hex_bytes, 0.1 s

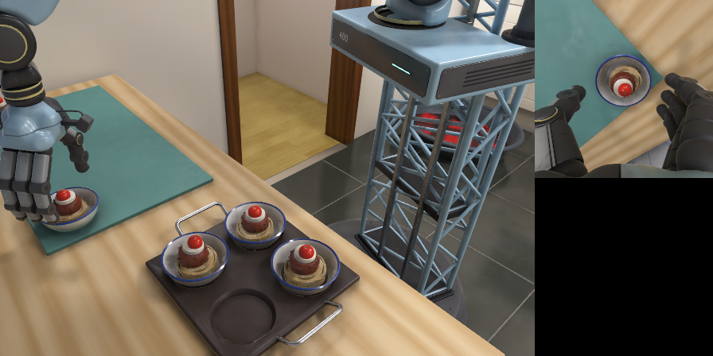R -391 476 636, 1 100 0, -18 0 -98, 127, tips 0 -76 176, 30 73 178, 0 74 178, -30 73 178. Base. Camera 552, 0 59 81, 100 1 0

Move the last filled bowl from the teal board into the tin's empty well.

80080288A8008008002B0800800800800800800800800800800800800800800800
